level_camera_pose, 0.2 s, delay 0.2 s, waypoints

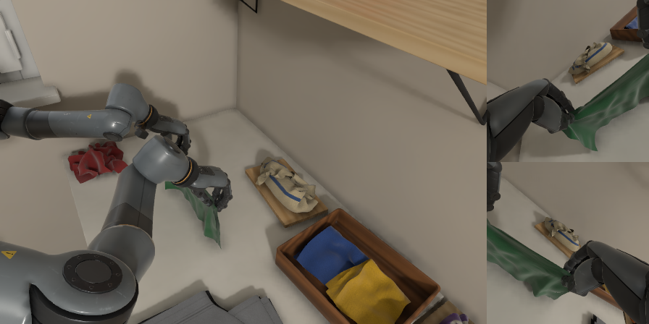R -62 594 563, 3 100 1, 86 -3 52, 0, tips 18 42 122, 24 58 124, 6 58 125, -13 52 121. L -171 595 745, 1 100 1, -85 2 -53, 0, tips 18 -43 122, 24 -57 125, 6 -57 124, -13 -51 121. Camera 740, 2 64 77, 100 -3 0
R485649391503600501586497552000t500500500i500500500m500500500r500500500 L457649436501600501415502447000t500500500i500500500m500500500r500500500

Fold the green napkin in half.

R492643393503600501588497548000t501513495i499490496m500493497 L464643438501600501413502451000t502485494i499511496m500506498
